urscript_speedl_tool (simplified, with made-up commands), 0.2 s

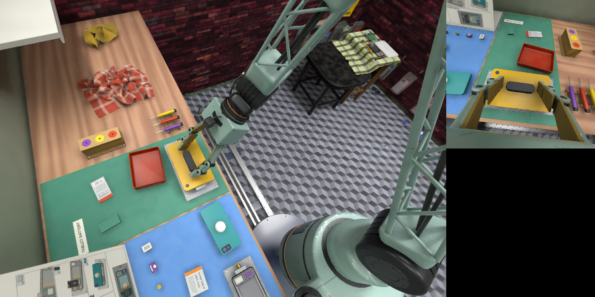R -61 686 305, -54 80 -27, -44 0 90, 100. Camera 750, 7 89 45, 100 -8 0

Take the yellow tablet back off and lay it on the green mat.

speedl(in_tool([0.002, 0.000, -0.002, 0.00, 0.03, 0.00]), a=5)
rq_move(125)
